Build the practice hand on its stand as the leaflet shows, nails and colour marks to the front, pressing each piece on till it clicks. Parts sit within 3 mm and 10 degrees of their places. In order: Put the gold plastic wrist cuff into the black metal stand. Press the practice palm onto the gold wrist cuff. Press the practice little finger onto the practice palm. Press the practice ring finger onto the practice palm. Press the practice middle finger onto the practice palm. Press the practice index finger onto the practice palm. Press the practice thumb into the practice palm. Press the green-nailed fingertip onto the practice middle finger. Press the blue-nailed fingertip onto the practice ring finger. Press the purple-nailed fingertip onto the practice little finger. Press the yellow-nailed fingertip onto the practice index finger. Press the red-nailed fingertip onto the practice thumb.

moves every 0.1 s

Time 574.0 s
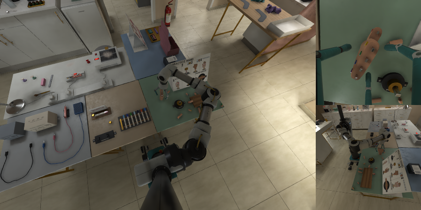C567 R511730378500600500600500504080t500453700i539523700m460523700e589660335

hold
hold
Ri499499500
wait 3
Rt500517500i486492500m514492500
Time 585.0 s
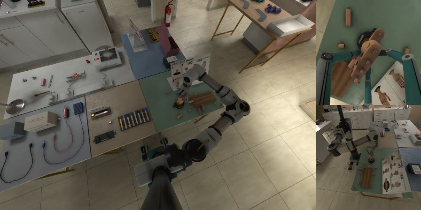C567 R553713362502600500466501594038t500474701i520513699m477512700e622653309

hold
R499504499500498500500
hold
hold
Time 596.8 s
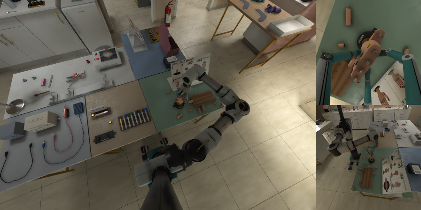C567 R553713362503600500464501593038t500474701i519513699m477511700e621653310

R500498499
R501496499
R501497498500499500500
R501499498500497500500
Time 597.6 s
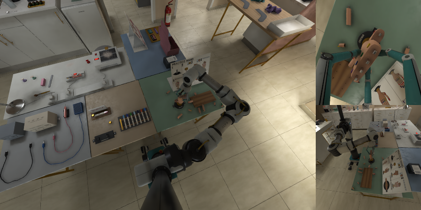C567 R554713361503600500465501594038t500474702i520513699m477511700e622653309

R499504498500499500500
hold
hold
R499504499
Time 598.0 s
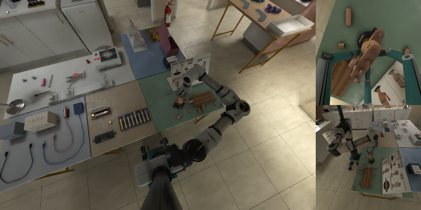C567 R553713362503600500464501593038t500474701i519513699m477511700e622654309

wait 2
R500501499
R500499499
R499497499
R499497500
R499498499500498500500
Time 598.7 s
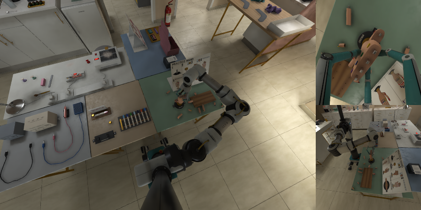C567 R553713361503600499464501593038t500474702i520513699m477511700e622653309

R499500499501497500500
R499501499501500500500
R499502499500504500500
R499503499500504500500
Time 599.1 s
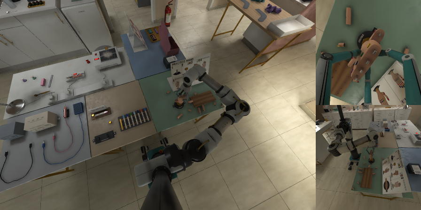C567 R553713362503600500464501593038t500474702i520513699m477511700e622654309

R499504499500501500500
hold
R499504499500498499500
hold
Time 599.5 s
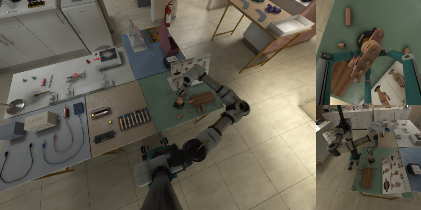C567 R553713362503600500465501594038t500474701i519513699m477511700e622654309

hold
R500504499500500500500
hold
R500502499
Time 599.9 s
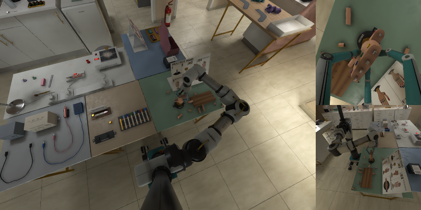C567 R553713362503600500464501593038t500474701i519513699m477511700e622654309

R499500499
R499498499
R499496498
R499497497500499500500
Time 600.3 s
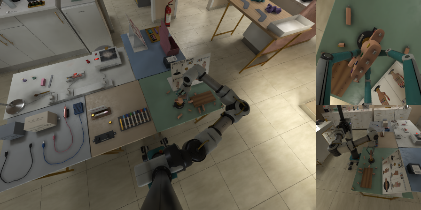C567 R553713362503600500464501593038t500474702i519513699m477511700e621654309

R499499496500497500500
R499500497500499500500
R499501498500503500500
R499502499500505500500
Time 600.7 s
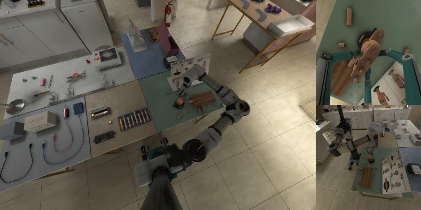C567 R553713361503600500463501593038t500474702i519513699m477511700e622654309

R499504499500502500500
R499504498500499500500
hold
hold
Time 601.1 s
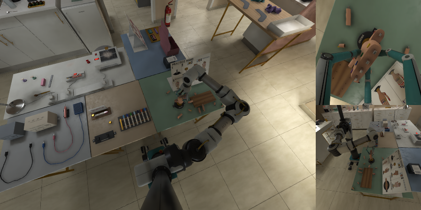C567 R553713361503600500464501593038t500474701i519513699m477511700e622654309

R500504499
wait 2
R499501499
R499498499
R499497500
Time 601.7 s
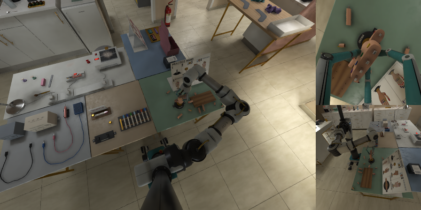C567 R553713361503600500464501593038t500474702i519513699m477511700e622654309

R499496500
R498498500500498500500
R498500500500497500500
R498501499500501500500
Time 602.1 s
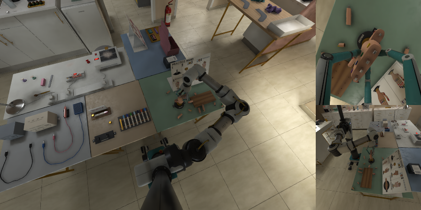C567 R553713362503600500463501593038t500474702i519513699m477511700e621654309

R499502499500505500500
R499503499501504500500
R499504499500500500500
R499504499
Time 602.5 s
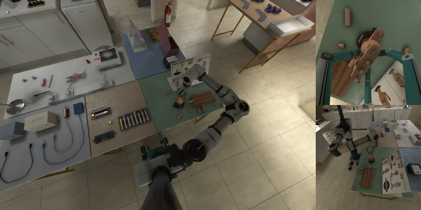C567 R553713362503600500466501594038t500474701i519513699m477511700e621654309

R499504499500498500500
hold
hold
hold
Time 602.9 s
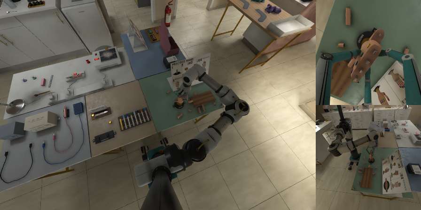C567 R553713362503600500464501593038t500474701i519513699m477511700e621654310

R500501499
R499499499
R499497499
R498497498
R498498498500498500500
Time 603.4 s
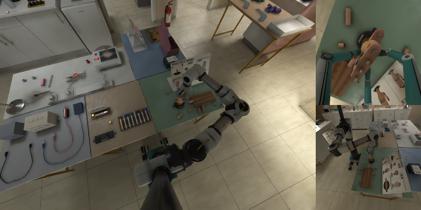C567 R553713362503600500464501593038t500474702i519513699m477511700e621654309

R498500498
R499501498500501500500
R499502498500505500500
R499503498500504500500
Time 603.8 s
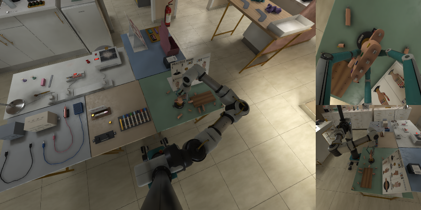C567 R553713362503600500465501594038t500474702i519513699m477511700e621654309

R499504499500500500500
hold
R499504499
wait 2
R500501499
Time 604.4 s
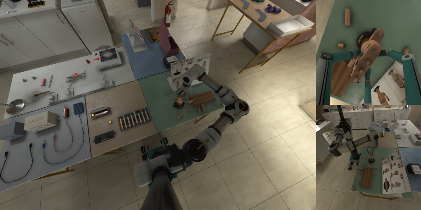C567 R553713362503600500464501593038t500474701i519513699m477511700e621654310

R500498499e501496498
R501497499
R502496499
R502498498501498500500
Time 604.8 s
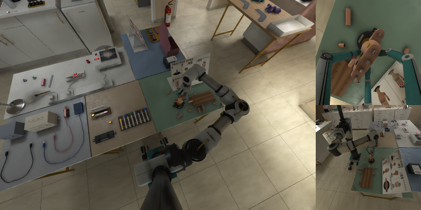C567 R553713362503600500464501593038t500474702i519513699m477511700e621654310

R502499498501497500500
R501501498500500500500
R500502499500505500500
R500503499500504500500
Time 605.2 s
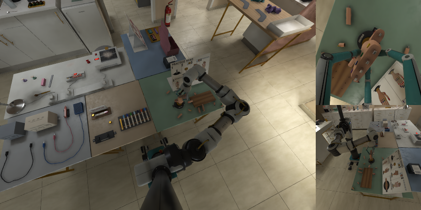C567 R553714362502600500465501594038t500474702i519513699m477511700e622654309

R499504499500500500500
hold
R499504499
hold
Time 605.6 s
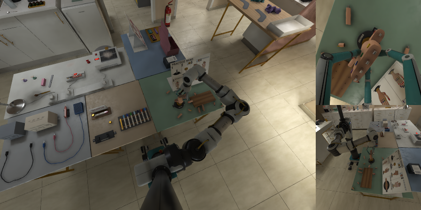C567 R553714363502600500464501593038t500474701i519513699m477511700e622654309

hold
R499501499
R499497498
R498492498500499499500
R496486498
R494484497501498500500
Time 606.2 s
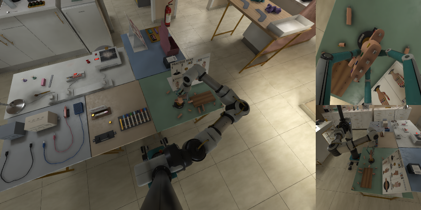C567 R553713362503600500464501593038t500474702i519513699m477511700e621654309

R494485497501498500500
hold
hold
hold
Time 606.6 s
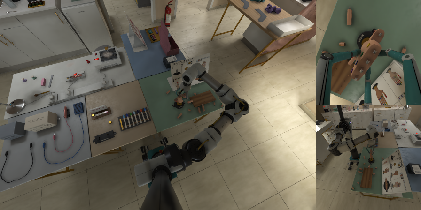C567 R552709362503600501462501592038t500474702i519513699m477511700e621653310

hold
R499502498
R499506498
R499510498499500501500
R499511499
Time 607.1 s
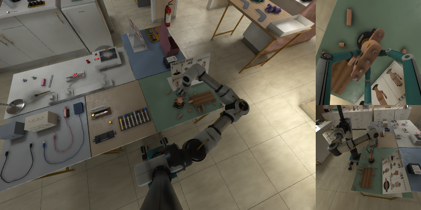C567 R552711362503600500462501592038t500474702i519513699m477511700e621653310

R499510499
R499508499
R499505499
R499503498
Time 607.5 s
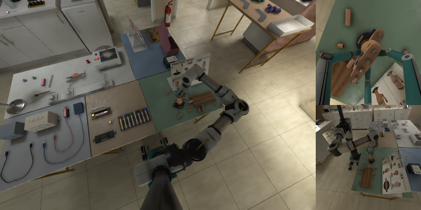C567 R552715362502600500462501592038t500474702i519513699m477511700e621654310

R499501498
R499500498
hold
hold
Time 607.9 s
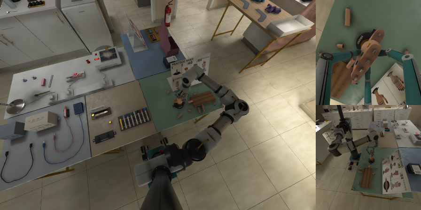C567 R552715362502600500462501592038t500474702i519513699m477511700e621654309

hold
R499502499
R499507499
R499512499
R499514498
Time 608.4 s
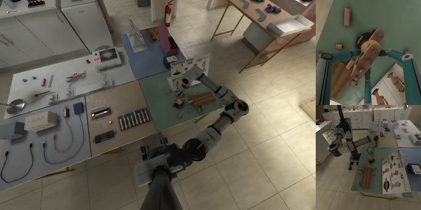C567 R552718362502600500462501592038t500474702i519513699m477511700e621655309

R499514498
R499513498
R500512498
R499511498
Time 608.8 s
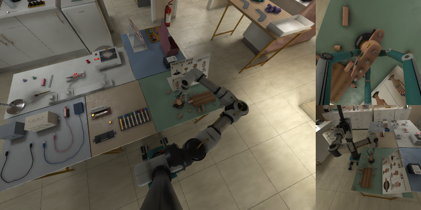C567 R552722362502600500462501592038t500474701i519513699m477511700e621656309

R499513498
R499514499
hold
R499513498
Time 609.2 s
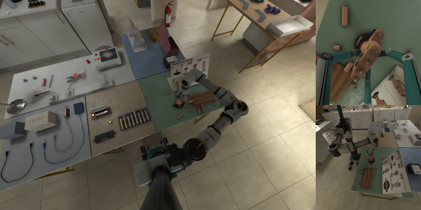C567 R552722363502600500462500592037t500474701i518513699m477511700e621656310

hold
hold
R499509498
R499506498500500500500
R499502498
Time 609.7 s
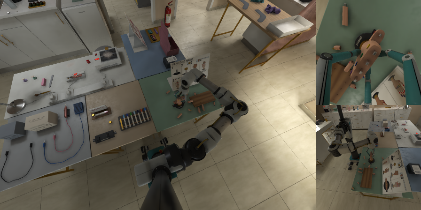C567 R552722363502600500462501592037t500474701i518513699m477511700e621656311

R499498498
R499495498
R499494498
R499494498
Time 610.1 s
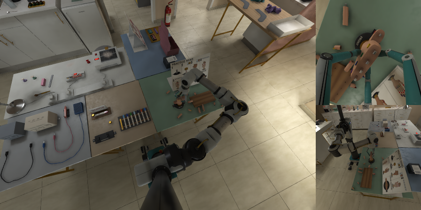C567 R552722362502600500462501592037t500474701i518513699m477511700e621656309

hold
hold
R498497498t500507498i501498500m503500499
R498499498t500502500i500499500m501500500
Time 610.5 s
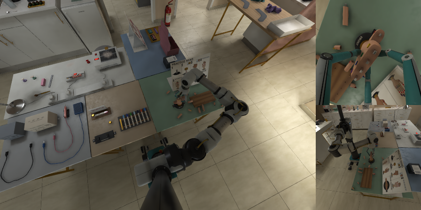C567 R552721361502600500462501592038t500474701i519514700m477512700e621656308

R498500498t500499500i500500499m499500500
Ri501499500
Rt500499500i502500500m498500500
Rt500499500i503500500m498500500
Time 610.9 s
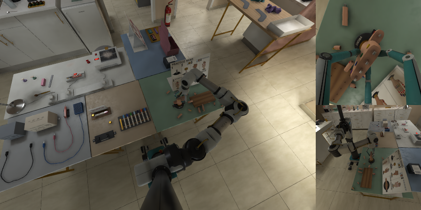C567 R551722362502600500462501592041t500471702i520515699m475513701e621656309

Rt500495499i506502500m495502499
Rt500491499i512504500m491505499
Rt500493498i511504500m493505499
Rt500497499i505502500m498503500
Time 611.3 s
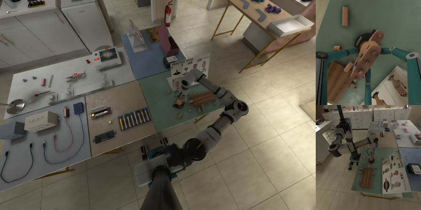C567 R551722362502600500462501592061t500463700i531518699m467518700e621656309

R500498499t500500499i501500500
R500494499t500501500
R500488499
R499479499
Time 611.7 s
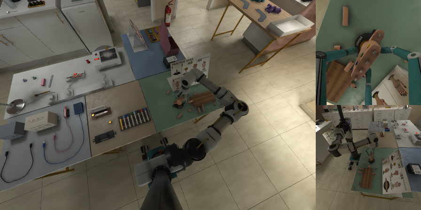C567 R552721362502600500462501592061t500463700i532519699m468519700e621656309

R499470498
R499463498
R499460498
R499464499e499490502
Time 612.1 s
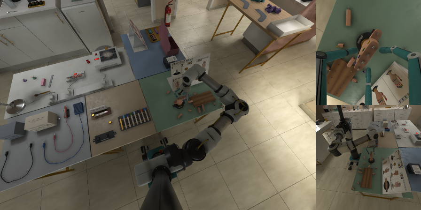C567 R552710362502600500462500592061t500463700i532519699m468519700e621654310

R499472499
R499482499
hold
hold
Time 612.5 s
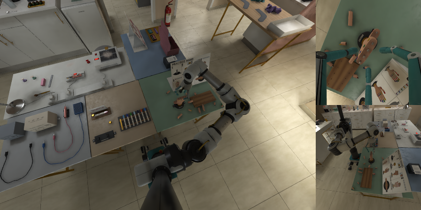C567 R552703361502600500462501592061t500463700i532519699m468519700e620651310

hold
hold
B500498500
B500491500
B500480501
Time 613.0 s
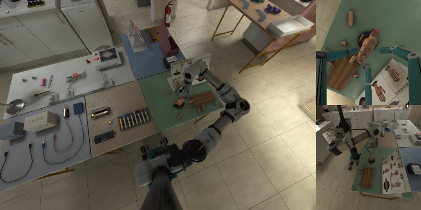C567 R553703362502600500462501592061t500463700i532519699m468519700e622651311

B500468501
B500458502
B500449502
R503500500 B501443502
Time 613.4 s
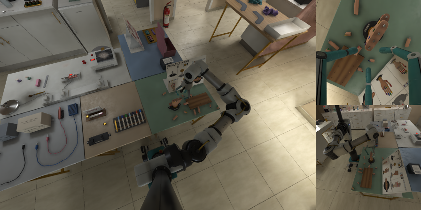C567 R554703362502600500462501592061t500463700i532519699m468519700e624651311

B501440502
B501438502
B500437502
B500438502
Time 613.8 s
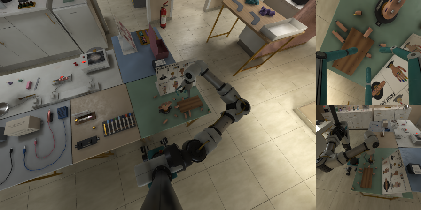C567 R553703362502600500462501592061t500463700i532519699m468519700e621651310

B500441502
B500446502
B500454502
B500463502
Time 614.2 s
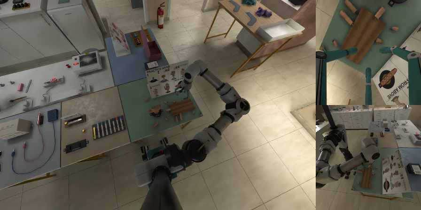C567 R551703361502600500462501592061t500463700i532519699m468519700e618651310

B501473501
B501483500
hold
hold
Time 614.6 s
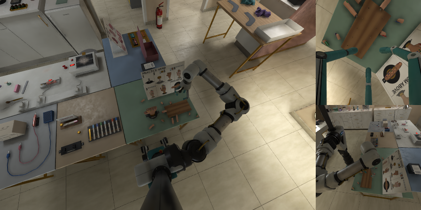C567 R549703360502600500462501592061t500463700i532519699m468519700e617651310

hold
hold
hold
hold
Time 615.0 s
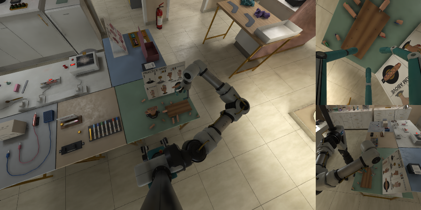C567 R551703361502600500462501592061t500463700i532519699m468519700e620651311

hold
hold
hold
hold
R491498499500503500500t500504500i497498500m504498500
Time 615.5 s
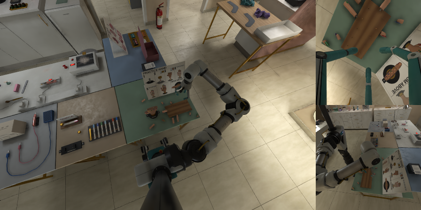C567 R552703361502600500462501592061t500463700i532519699m468519700e620651310

R480497500500507500500t500510500i492495500m509495500
R461498501500513500500t500503499i497498499m504498499
R445501502501518500500t500510498i487493497m512492497
R434506502501521500500t500504500i497498500m503498500
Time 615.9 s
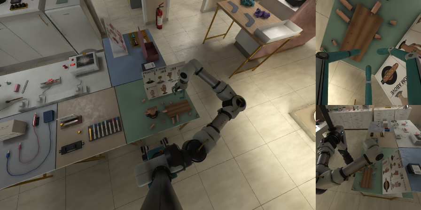C567 R542703362502600500473501596043t500472699i524514698m477514699e614651317

R429511502501523500500i498499501
R427515502500524500500t500504499i495497499m506497499e452502538
R427518503500525501500t500513496i483490495m517490494
R428520503501525501500t500499501i501501501m498501501
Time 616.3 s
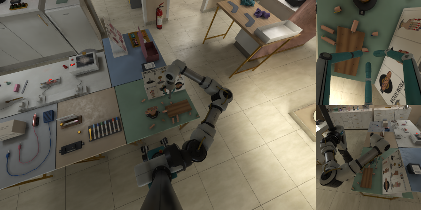C567 R520707363502600499498501600020t500481697i514508697m487508697e598651330

R429522502501525501500
R429524502501525501500
R430526502501525501500
R431528503501525501500
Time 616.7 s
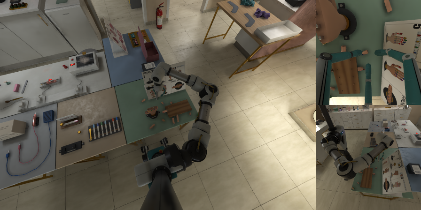C567 R497715364502600499526500597037t500475700i521513699m479512700e580654339

R432529502501525501500
R432531502501525501500
R434534502501525501500
R437537502501524501500
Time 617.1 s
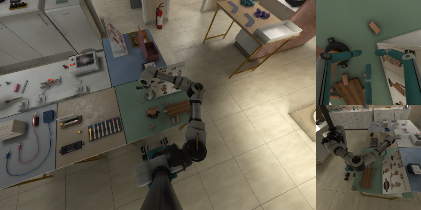C567 R476725365501600499552500585037t500475700i521513699m478512700e561659344

R442538502501523501500
R454533501501519501500
R467526500501515500500
R481515500
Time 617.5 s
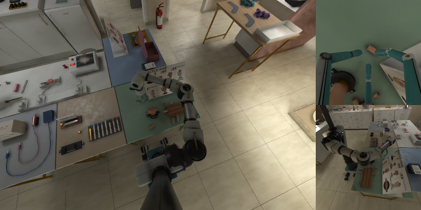C567 R460736366501600499570500571037t500475700i521513699m478512700e546664345

R491507499
R497502499
hold
hold
